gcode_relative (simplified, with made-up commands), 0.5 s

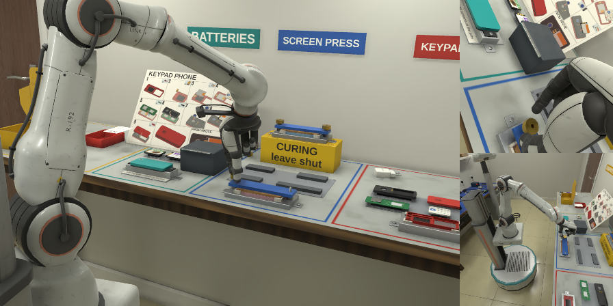R 581 -209 62, 5 -9 -100, 91 42 1, 22, tips 22 36 176, 22 97 178, 9 62 105, -14 57 94, -30 56 84. Base. Camera -551 -468 463, 93 22 -29, 24 -97 2

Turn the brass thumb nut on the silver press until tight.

G91 G1 X30.0 Y30.5 Z0.6 A4.5 B2.2 C0.2 S21.7
